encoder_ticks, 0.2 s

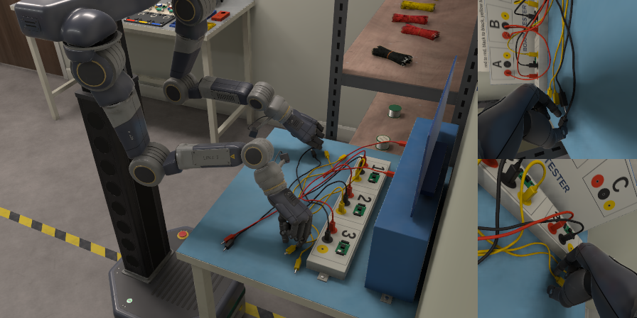R joints -23 18 11 83 -27 -68 13, 546 -169 16, -1 -26 -97, 100 -8 1, 9, tips 15 30 125, 15 65 126, 7 43 74, -10 40 66, -22 39 60. L joints 2 -13 -5 106 -18 -42 -35, 457 245 17, 34 57 -75, -86 50 0, 8, tips 15 -30 124, 15 -63 125, 6 -44 74, -10 -40 66, -21 -39 59. Torso joints 613. Base. Camera 850 -964 896, -39 70 -59, 89 45 -5
1792,2254,2170,2996,1744,1271,2199,9,15,30,125,15,65,126,7,43,74,-10,40,66,-22,39,60,2074,1905,1987,3251,1843,1574,1653,8,15,-30,124,15,-63,125,6,-44,74,-10,-40,66,-21,-39,59,613,0,0,2048

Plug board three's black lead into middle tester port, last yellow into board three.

1783,2246,2166,3005,1742,1263,2209,9,15,30,124,15,63,125,7,44,73,-10,40,65,-21,39,60,2075,1904,1988,3243,1842,1583,1656,8,15,-31,124,15,-63,125,6,-43,74,-10,-40,66,-21,-39,59,613,0,0,2048
